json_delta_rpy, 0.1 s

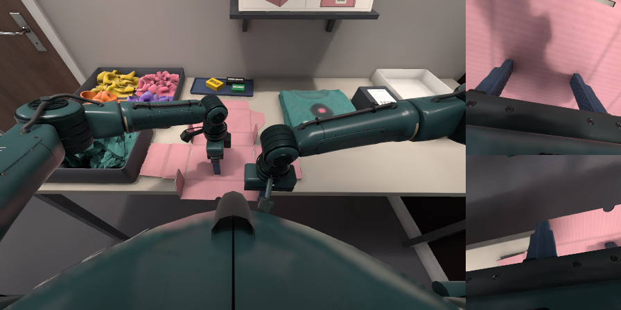R 330 -80 64, 1 1 -100, 2 100 1, 0. L 489 51 15, 0 0 -100, 100 0 0, 90. Base. Head 0 52. Camera 103 0 532, 62 0 -79, 0 -100 0

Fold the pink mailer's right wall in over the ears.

{"right": {"position": {"x": 5.5, "y": 0.4, "z": 1.4}}, "left": {"position": {"x": -0.2, "y": -0.1, "z": -1.1}}}
